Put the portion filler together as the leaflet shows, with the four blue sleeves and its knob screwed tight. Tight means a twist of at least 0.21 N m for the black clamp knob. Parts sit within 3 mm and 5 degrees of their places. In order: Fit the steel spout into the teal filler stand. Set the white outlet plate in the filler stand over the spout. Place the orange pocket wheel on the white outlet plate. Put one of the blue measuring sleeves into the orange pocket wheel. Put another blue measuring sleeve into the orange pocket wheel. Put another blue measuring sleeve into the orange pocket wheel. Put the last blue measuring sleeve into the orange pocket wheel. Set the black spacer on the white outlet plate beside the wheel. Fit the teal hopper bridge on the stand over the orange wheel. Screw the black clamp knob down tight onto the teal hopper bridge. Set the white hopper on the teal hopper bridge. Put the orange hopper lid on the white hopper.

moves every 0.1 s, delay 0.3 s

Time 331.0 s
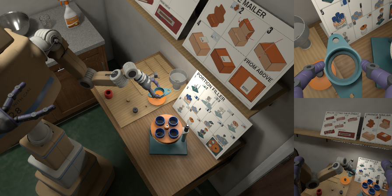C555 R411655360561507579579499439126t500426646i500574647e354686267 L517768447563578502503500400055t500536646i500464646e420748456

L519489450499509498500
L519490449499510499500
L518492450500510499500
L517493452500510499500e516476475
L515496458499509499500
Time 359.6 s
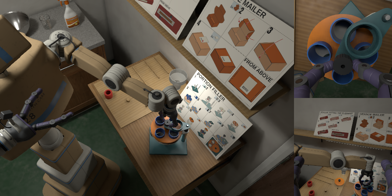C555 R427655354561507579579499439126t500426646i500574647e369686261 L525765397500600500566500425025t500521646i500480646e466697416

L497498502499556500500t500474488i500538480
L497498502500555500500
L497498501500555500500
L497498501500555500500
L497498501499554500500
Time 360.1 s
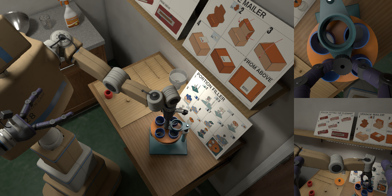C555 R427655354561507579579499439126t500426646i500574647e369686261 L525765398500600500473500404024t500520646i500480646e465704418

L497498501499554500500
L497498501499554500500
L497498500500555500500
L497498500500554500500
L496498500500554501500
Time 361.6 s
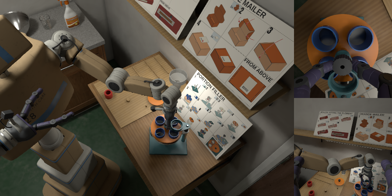C555 R427655354561507579579499439126t500426646i500574647e369685261 L526765398501600500510500599024t500520645i500479646e464715427

L495498501500554501500
L495498502500554501500
L495498502500554500500
L495498502500555500500
L495498502500553501500
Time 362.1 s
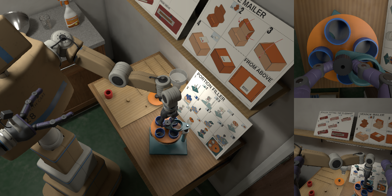C555 R427655354561507579579499439126t500426646i500574647e369685261 L526765398500600500589500546024t500520646i500480646e469707429

L496498503500544501500
L496498503500532500500
L496498502499516500500
hold
L496498503500500500500
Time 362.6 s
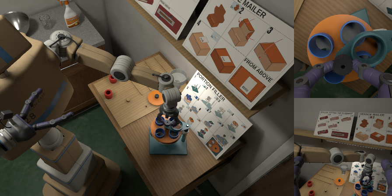C555 R427655354561507579579499439126t500426646i500574647e369686261 L526765397500600500592500460024t500521646i500480646e472698430

hold
hold
Lt500480492i500529486
L496498502500498500500t500493498i500511497
Lt500501500i500499500
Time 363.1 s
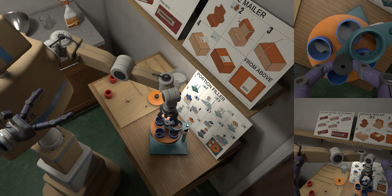C555 R427655353561507579579499439126t500426646i500574647e369686261 L526765397500600500587500451024t500521646i500480646e472698430

Lt500503500i500497500
L497499502t500504500i500495500
L497499502499497500500t500505500i500493500
L497498502499489500500t500505500
L497498502500478500500t500502500
L497498501500463500500e497509499
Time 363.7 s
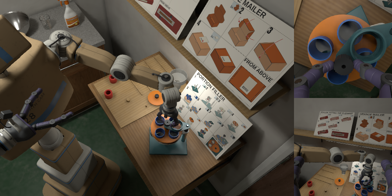C555 R427655354561507579579499439126t500426646i500574647e369686261 L525765398500600500588500452031t500525646i500478646e472697430

L497498501500452500500
L497498501500446500500
L496498501500445500500
L496499502500446500500
L497498502500446500500
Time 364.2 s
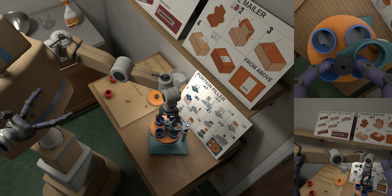C555 R427655354561507579579499439126t500426646i500574647e369686261 L526765398500600500600500499040t500529646i500472646e471701430

L497498501500445500500
L497498501500445500500
L497499501500447500500
L497498501500446500500
L498498501500446499500
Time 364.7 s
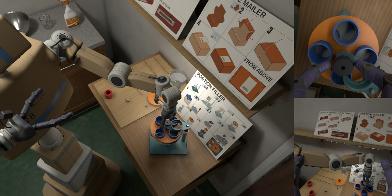C555 R427655354561507579579499439126t500426646i500574647e369686261 L525765398500600500554500584040t500528646i500472646e468709428

L498498501501445500500
L498499501501445500500
L498499502500446500500
L498499502500447499500
L498498501500445499500
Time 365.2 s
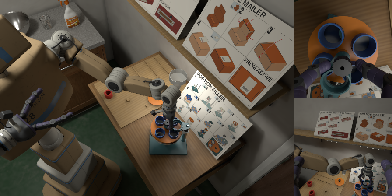C555 R427655354561507579579499439126t500426646i500574647e369686261 L525765398500600500460500592040t500528646i500472646e464715426

L498498501500445500500
L498498501500447500500
L498498502501446500500
L498498502501445500500
L498498502500445500500
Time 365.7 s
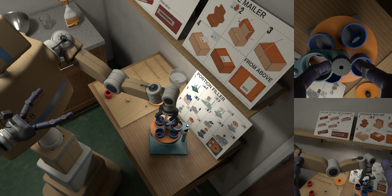C555 R427655354561507579579499439126t500426646i500574647e369686261 L525765398500600499401500517040t500528646i500472646e463716425

L498498501500445499500e503482488
L498498501501446500500
L498498501501446500500
L497498502500446500500
L497498502500445500500
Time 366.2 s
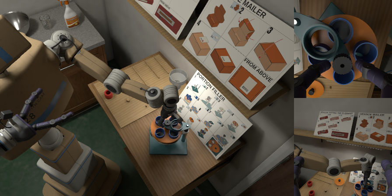C555 R427655354561507579579499439126t500426646i500574647e369686261 L525765398500600499432499427040t500528646i500472646e464711422

L497498502501446500500e502484494
L497498502501446500500
L497498502500446500500
L497497502500448500500
L497498502500456500500
